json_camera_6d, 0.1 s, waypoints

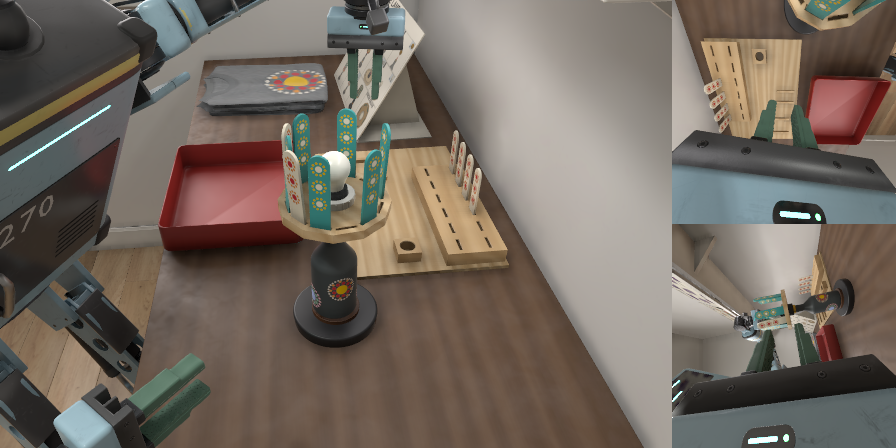R -143 156 564, 61 -48 63, 0 80 60, 30. L 45 -212 892, 0 80 60, -99 -6 9, 22. Base. Camera 695, -1 -79 -61
{"right": {"position": [-0.143, 0.156, 0.564], "rotation": [0.795, 0.361, -0.488, 0.005, 0.800, 0.600], "gripper": 0.030}, "left": {"position": [0.045, -0.212, 0.892], "rotation": [-0.106, 0.601, -0.792, -0.994, -0.062, 0.087], "gripper": 0.022}, "base": [0.000, 0.000, 0.000]}

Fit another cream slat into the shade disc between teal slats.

{"right": {"position": [-0.143, 0.156, 0.564], "rotation": [0.794, 0.357, -0.491, 0.010, 0.801, 0.598], "gripper": 0.030}, "left": {"position": [0.138, -0.198, 0.968], "rotation": [0.000, 0.606, -0.795, -1.000, 0.009, 0.006], "gripper": 0.022}, "base": [0.000, 0.000, 0.000]}
